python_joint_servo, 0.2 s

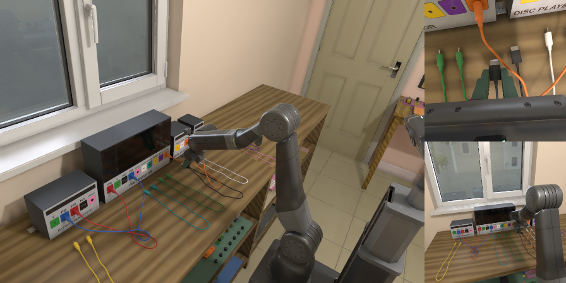R joints 2 31 85 -1 39 3, 637 -85 52, 42 -3 -91, -6 -100 0, 19. Torso joints 282. Base. Camera 7 811 851, 42 -74 -52, -83 -55 11
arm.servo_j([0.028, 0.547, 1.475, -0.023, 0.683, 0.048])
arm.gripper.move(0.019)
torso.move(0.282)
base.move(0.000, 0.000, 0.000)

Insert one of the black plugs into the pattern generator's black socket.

arm.servo_j([0.001, 0.456, 1.485, -0.038, 0.768, 0.083])
arm.gripper.move(0.000)
